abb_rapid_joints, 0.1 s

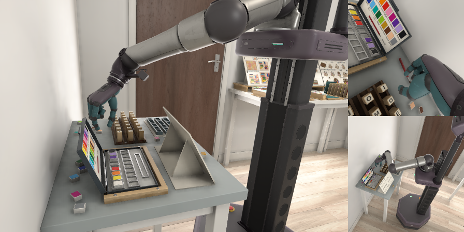R joints -16 108 -74 81 145 72 -101, 601 -181 61, 1 -4 -100, 95 30 -1, 16, tips 15 25 124, 15 68 125, 7 44 74, -10 40 66, -21 39 60. Torso joints 850. Base. Camera 774 505 300, -52 -81 -28, -85 53 5
MoveAbsJ [-16.1,108.0,-74.1,81.1,144.9,72.3,-100.6], vmax, fine, tool0;
g_MoveTo 15.8;
Set_thumb [15.2,25.3,124.0];
Set_index [14.9,68.5,125.4];
Set_middle [6.5,43.9,74.2];
Set_ring [-10.4,40.1,66.2];
Set_little [-21.2,39.0,59.9];
Set_torso [849.9];
Set_base [0.0,0.0,0.0];

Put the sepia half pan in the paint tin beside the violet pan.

MoveAbsJ [3.2,110.2,-80.0,60.7,140.3,81.8,-115.8], vmax, fine, tool0;
Set_thumb [15.1,25.8,124.0];
Set_index [14.7,68.2,125.4];
Set_middle [6.4,43.2,73.6];
Set_ring [-10.5,40.2,66.2];
Set_little [-20.8,38.8,60.0];
Set_base [0.0,0.2,0.0];
